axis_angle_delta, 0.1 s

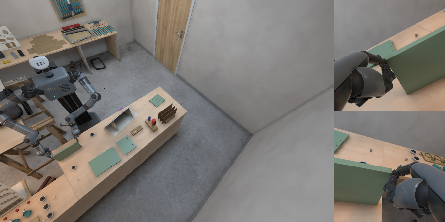R 523 -378 147, 9 28 -96, 96 -28 1, 0, tips 35 77 95, 29 109 121, 6 40 65, -13 37 60. L 505 -117 138, 14 -20 -97, -99 -10 -12, 0, tips 36 -77 95, 30 -111 120, 6 -40 65, -13 -38 59. Base. Camera 1471 118 1700, -35 43 -83, 63 76 13

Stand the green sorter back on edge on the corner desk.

right position: 2.3 0.9 0.3; rotation: 0.09 -0.32 0.94 1.9; thumb: 0.0 0.0 0.0; index: 0.0 -0.4 0.2; middle: 0.0 0.0 0.0; ring: 0.0 0.0 0.0
left position: 2.1 -0.4 0.4; rotation: -0.20 -0.24 -0.95 2.1; thumb: -0.1 0.0 0.1; index: 0.0 -0.2 -0.1; middle: 0.0 0.0 0.0; ring: 0.0 0.1 0.0
base: 0.0 0.0 0.0
